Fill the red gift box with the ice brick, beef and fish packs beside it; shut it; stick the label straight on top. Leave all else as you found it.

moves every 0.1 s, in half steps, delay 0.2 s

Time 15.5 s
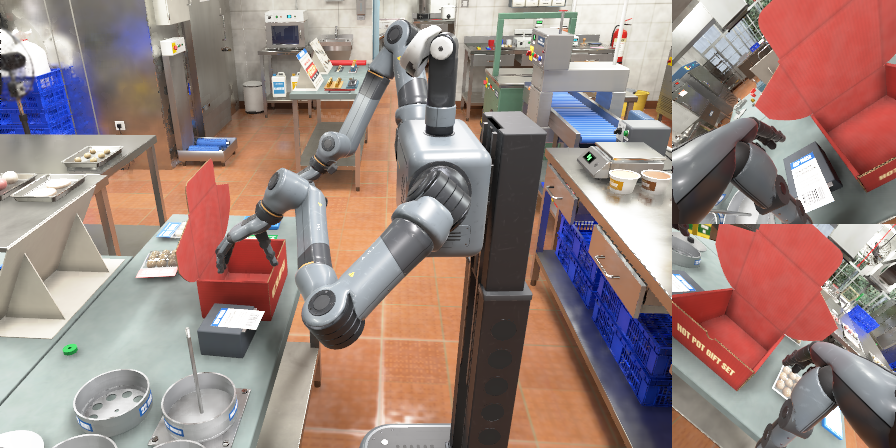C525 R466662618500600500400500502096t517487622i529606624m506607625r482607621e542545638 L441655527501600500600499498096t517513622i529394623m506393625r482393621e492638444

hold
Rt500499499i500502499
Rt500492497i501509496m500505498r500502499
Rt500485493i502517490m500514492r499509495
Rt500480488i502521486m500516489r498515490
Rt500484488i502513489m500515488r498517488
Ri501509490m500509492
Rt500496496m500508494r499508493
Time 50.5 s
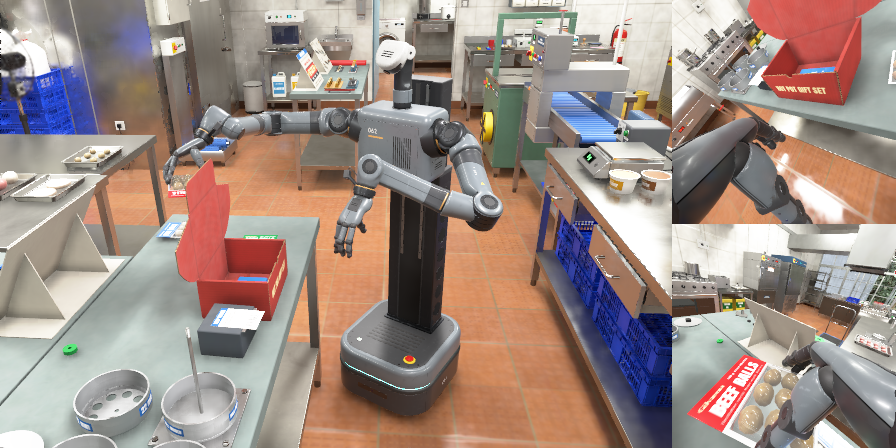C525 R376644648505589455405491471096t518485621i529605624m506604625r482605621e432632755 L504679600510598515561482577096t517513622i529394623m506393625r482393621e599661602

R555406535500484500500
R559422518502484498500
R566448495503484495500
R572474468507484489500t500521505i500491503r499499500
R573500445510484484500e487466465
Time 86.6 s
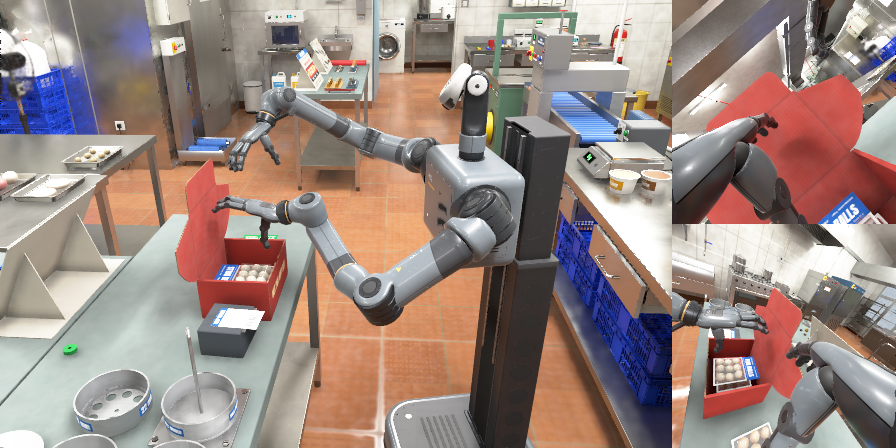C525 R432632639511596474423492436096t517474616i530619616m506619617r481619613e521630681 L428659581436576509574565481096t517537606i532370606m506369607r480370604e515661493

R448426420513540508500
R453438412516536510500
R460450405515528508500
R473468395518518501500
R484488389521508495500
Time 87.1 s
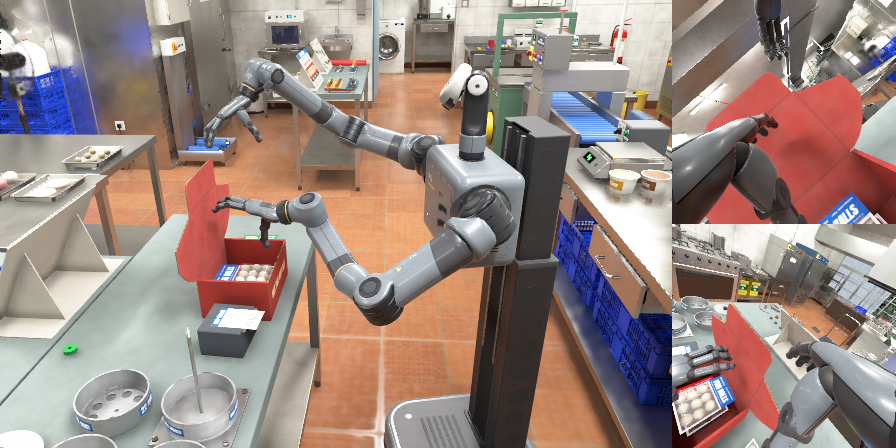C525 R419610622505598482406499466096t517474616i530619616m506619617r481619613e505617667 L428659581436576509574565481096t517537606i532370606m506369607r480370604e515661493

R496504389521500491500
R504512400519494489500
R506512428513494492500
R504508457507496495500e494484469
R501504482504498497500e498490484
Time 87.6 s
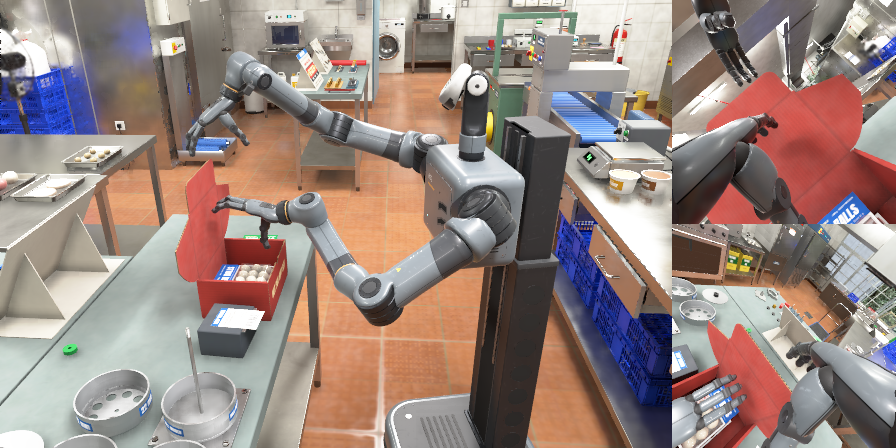C525 R415607594511599500404510474096t517474616i530619616m506619617r481619613e494608644 L427659581436576509574565481096t517537606i532370606m506369607r480370604e515661493

hold
hold
hold
R502504500t500497498i500502498m500503498r500503498 L498500500
R502510500t500492493i501508493m500508493r499508494 L496500501
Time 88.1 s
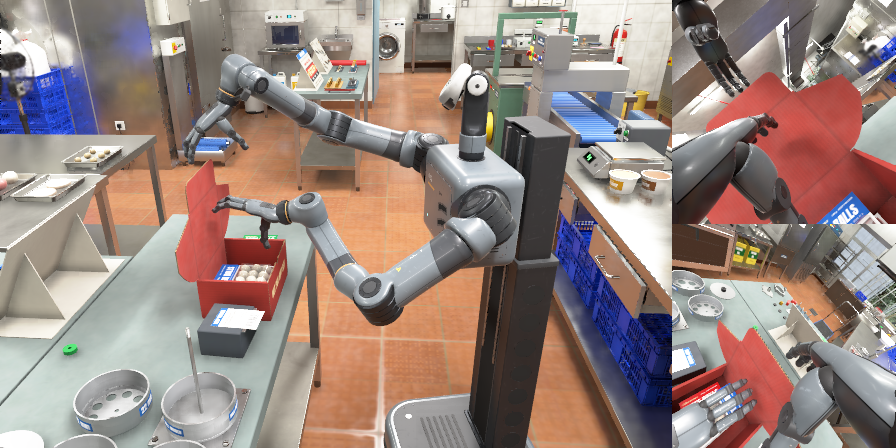C525 R416608589513599504405514473096t517474616i530619616m506619617r481619613e493606639 L427659581436576509574565481096t517537606i532370606m506369607r480370604e515661493

R502518500t500489491i501511491m500510492r499511491 L492498501
R504526499m500508493 L490498499
R504530499 L490500499
R506530499 L490500499
R508530499t500499498 L490500501
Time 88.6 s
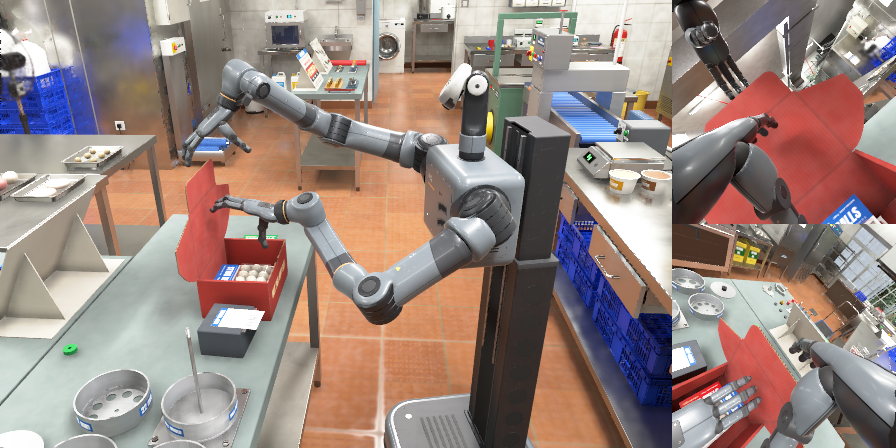C525 R416612588513599504405514473096t517466610i532629607m506629609r480630605e493609641 L426659581436576509574565481096t517537606i532370606m506369607r480370604e515661493

R512526498 L490500501
R524516499
R536508497
R548502495 L506500499
R552502495 L508500499
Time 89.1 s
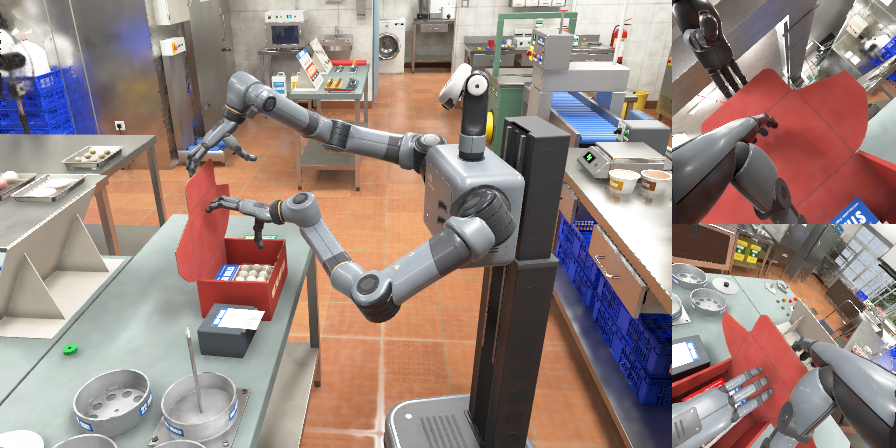C525 R419619588513599504405514473096t517464606i532630606m506631608r479631604e494614646 L423659581436576509574564481096t517537606i532370606m506369607r480370604e514660494

R554504494 L506500499
R554510494e512508529 L506502499r500499500
R552516495i500497502e514508530 L504504499m500499500
R550522495 L502504500
R542530494i499494504 L498510498r500497499
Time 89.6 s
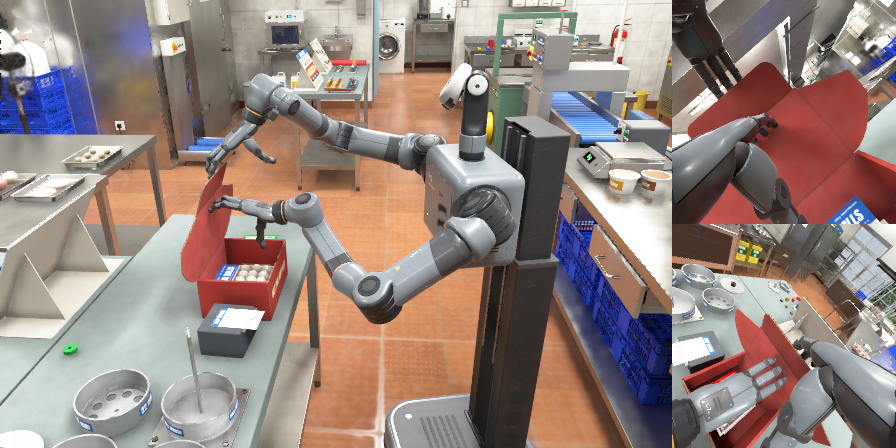C525 R433621587513599504405513473096t517464607i532633604m506631607r479631604e497617653 L425659581435576509574565482096t517537606i532370606m506370608r480371604e515661494

R536538495i499493505 L494518499
R528546496i499492505 L490528499
R518552497i499492505 L490538499
R506554499i499493505 L490542499e502504500
R498556500i499495504 L490542499r500501501
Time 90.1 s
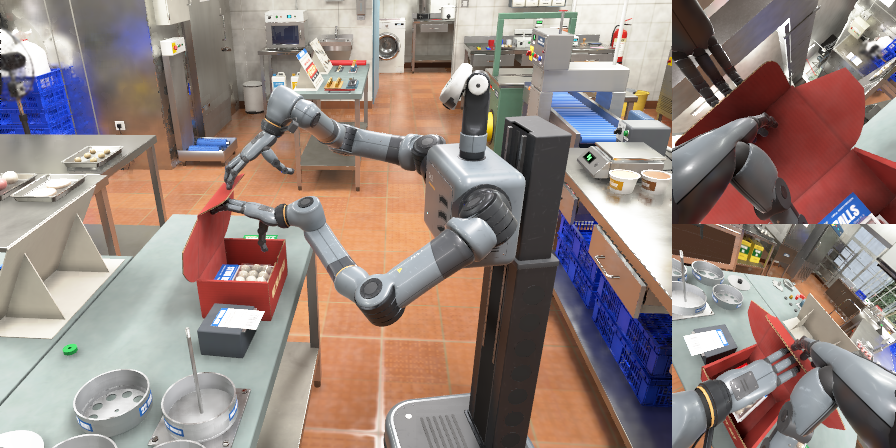C525 R444629585512599504404513473096t517464607i532632604m506631607r479631604e500622660 L426662581434575509573566482096t517537606i532370606m506369608r479367603e516663494

R490550501 L492532499r500501501
R486540500i500503498 L496524501r500502501
R488524500i500504497m500497502 L498514500
R492506501i500504497m500498502 L500504500
R494482501 L506490499
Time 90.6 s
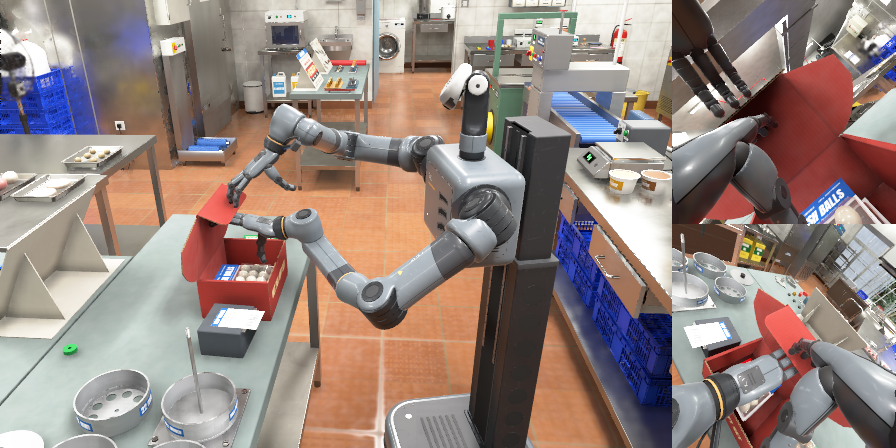C525 R443640586512599504404512473096t517464607i531626609m506632606r479631603e502628663 L424671581435576509574565482096t517537606i532370606m506369608r479368604e517665494

R496460501m500501500r500498502 L514480496
R496446503 L524474482
R497440505 L529474466
R493444509 L536478442e524498442
R492452515 L540484426e534496426
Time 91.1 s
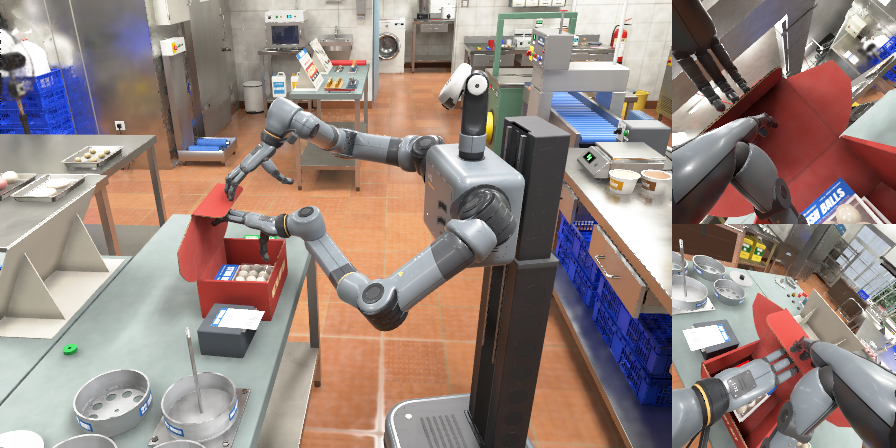C525 R442633586513599504405513473096t517464607i532629606m506631608r480630604e501625661 L427668580436576509574565481096t517537606i532370606m506369608r480370604e518665492

R490456518 L540488415e546496423
R490460516 L539490418e548494428
R494470513 L531492437
R497482508 L518496459
R497492505 L507498481
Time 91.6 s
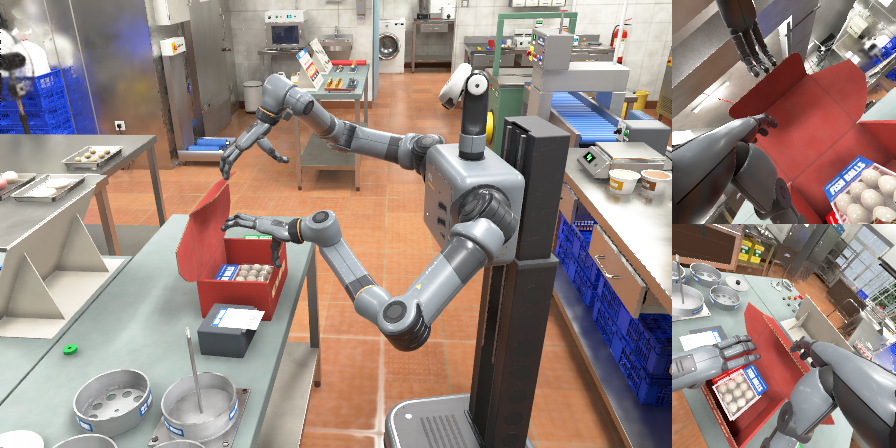C525 R440620590513599504405514473096t517464607i532630606m506632608r480630604e499618658 L437663560435576509574565481096t517537606i532370606m506369608r480370604e528664473

hold
hold
hold
R497502507494502501500 L495496495508498497500
R490504518486506500500 L490488487516498496500
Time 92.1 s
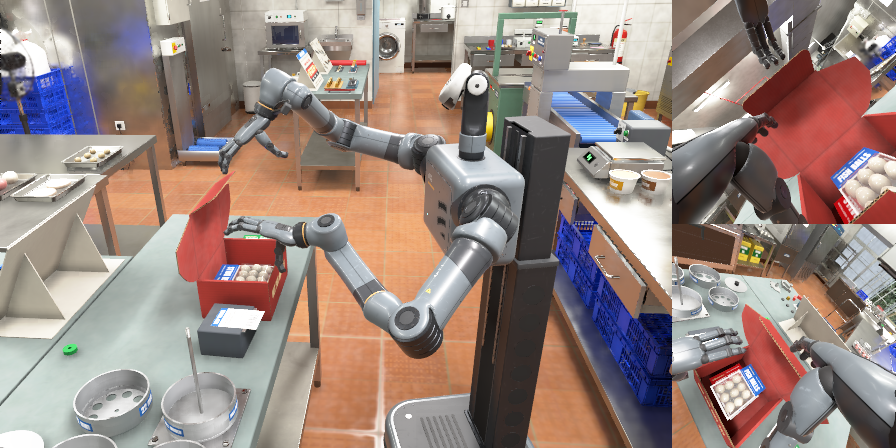C525 R439618591513599504405514473096t517464607i532630606m506632608r480630604e499617658 L440663554436576509574565481096t517537606i532370606m506369608r480370604e532663468

R480508533471512498500 L479480479527498492500
R472514544459518498500 L467470470539496490500
R467518555449522499500e545542558 L460464463551494487500
R464518560445522500500e553548559 L458460458557494486500
R465520564443524498500e554554551 L457460454559492486500
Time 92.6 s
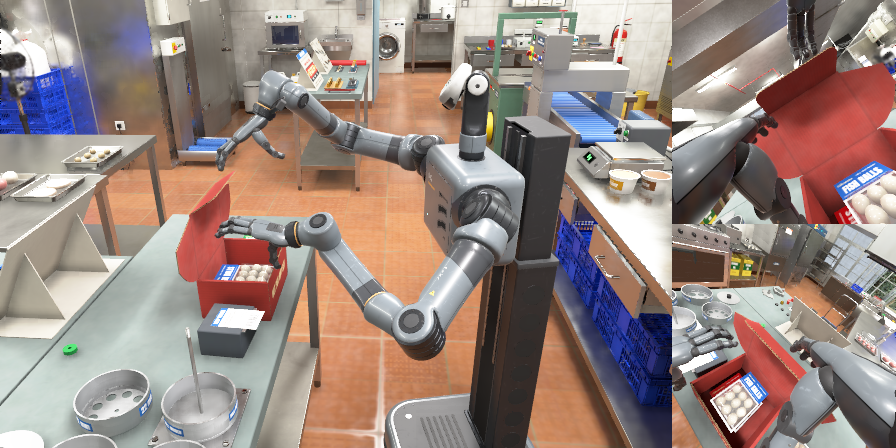C525 R435620596513598483403510479096t517464607i532630606m506632608r480630604e504623665 L435658550440576523578563496096t517537606i532370606m506369608r480370604e534664467

R464522562441526498500e553556543 L455460454557492486500
R464524558443526498500 L455462454557494486500
R466526557443526498500 L455464456559494486500e495504507
R471526553445526498500 L458470462558496484500e493502509
R477528548445528496500 L459478465558498484500e492502511
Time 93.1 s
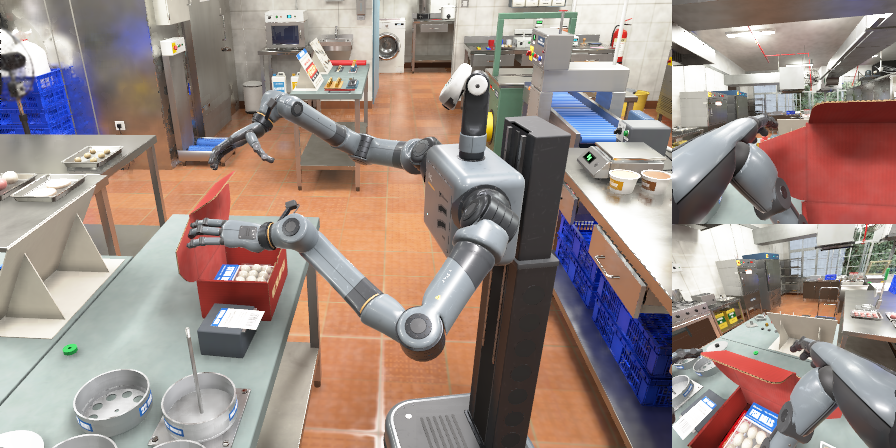C525 R425624611504574433400504499096t517464607i532630606m506632608r480630604e518637678 L423647539448562559585542530096t517537606i532370606m506369608r480370604e535666468

R480528541445530494500 L462486471558502484500
R483528539447530493500 L464492477558504482500
R485530536447532493500 L465496479558506482500
R487528534447532493500 L465498481556506482500
R487528534447530493500 L465498481558506482500
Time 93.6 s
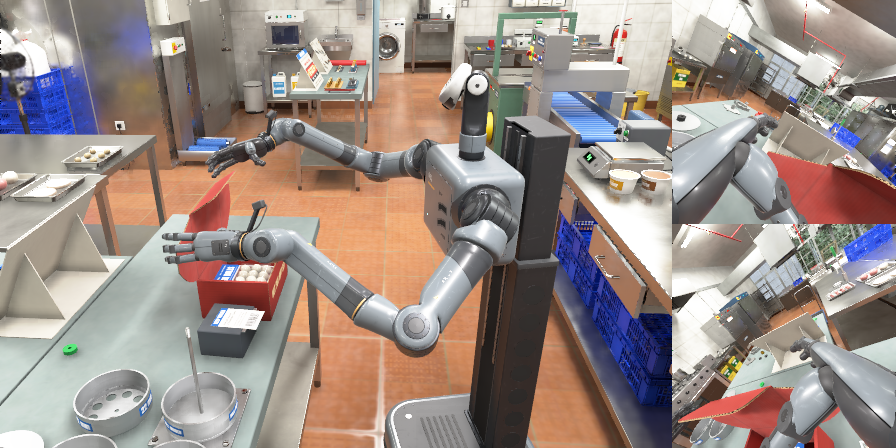C525 R418630623483531407403513522096t517464607i532630606m506632608r480630604e530654680 L412641532457530585590505543096t517537606i532370606m506369608r480370604e532666470

R486530532447530493500 L465498481558506482500
R486526528451528493500 L469500484552506482500
R489522522457524494500 L474500488544504486500
R492514515471518496500 L480498491531502490500
R495510509482512499500 L489498493519502493500
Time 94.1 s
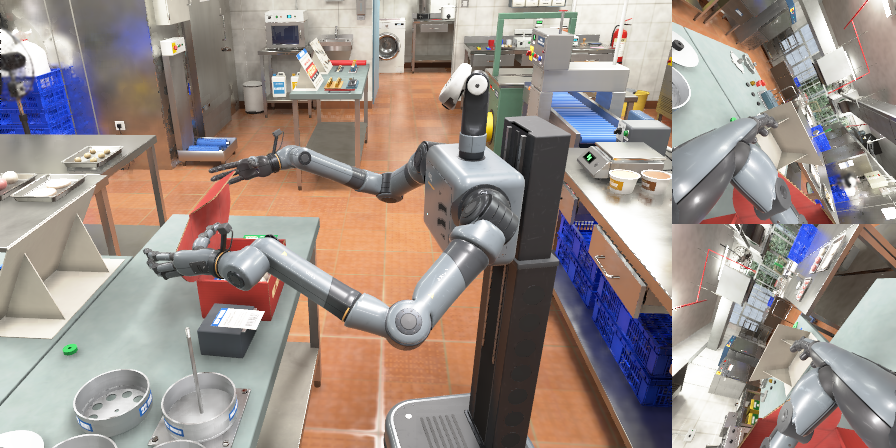C525 R413637633456487411414534537096t517464607i532630606m506632608r480630604e539671674 L403639528465487593590468529096t517537606i532370606m506369608r480370604e528665474

R499504504 L496500499
hold
R500500500
hold
R498500498 L498500500
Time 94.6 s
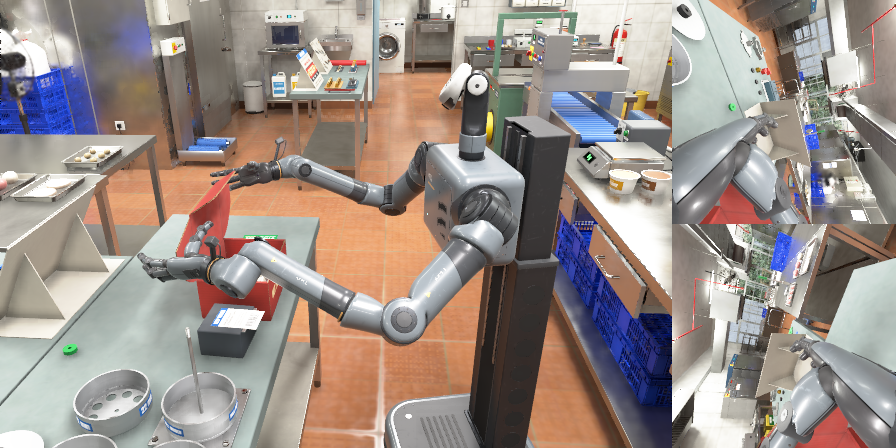C525 R412638636448474419418541540096t517464607i532630606m506632608r480630604e540678668 L400639527466474590589459522096t517537606i532370606m506369608r480370604e526665476

R486500498 L486500502
R469500496 L471500508
R445500494 L448500516
R428502490 L430502522
R430500480 L434500532
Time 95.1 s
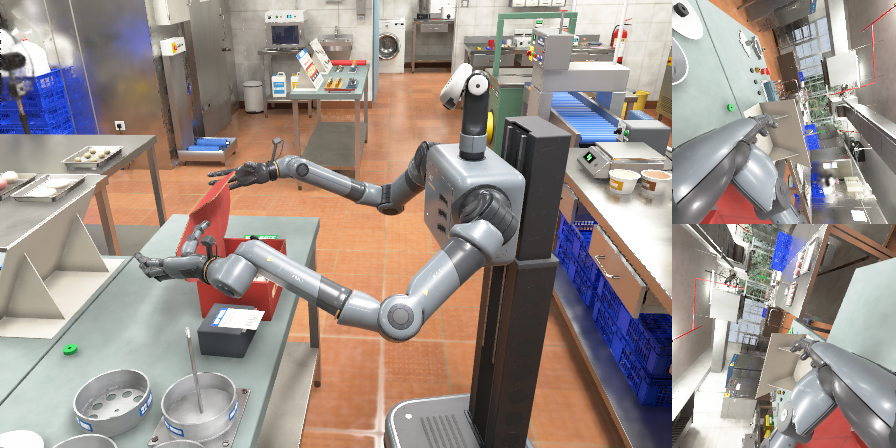C525 R409638635448474418418541539096t517464607i532630606m506632608r480630604e537677667 L397638528466474590589459522096t517537606i532370606m506369608r480370604e523663478

R443500470 L449500538500498498500
R458498463 L465498541
R474498461 L480500541498498500500
R495500466502502500500 L499502533496498501500
R515502476504502499500 L519502522494498501500
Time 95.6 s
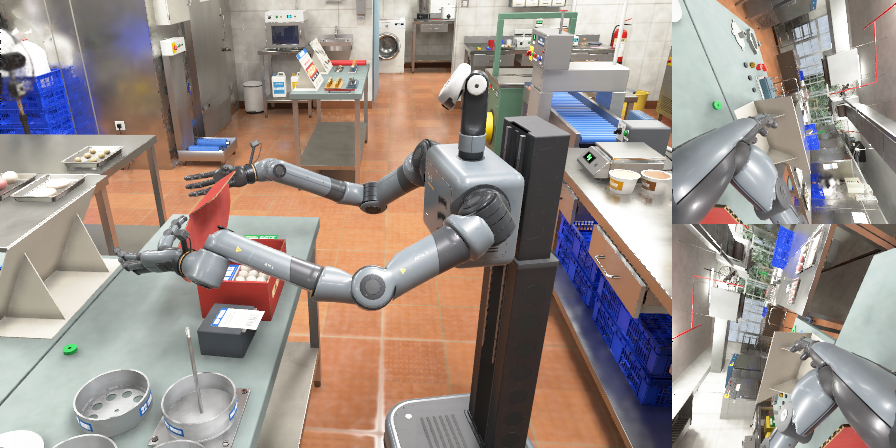C525 R392639629448474418418541539096t517464607i532630606m506632608r480630604e523672660 L383639537466474590589459521096t517537606i532370606m506369608r480370604e511653492

R535502477508502499500 L538500515492496503500
R547500477510504501500 L550500513492496503500e535540461
R549500475510506501500 L553502521490496501500
R544500467512506500500e527526488 L550502527488496502500
R538500458516504502500 L548500538484496504500
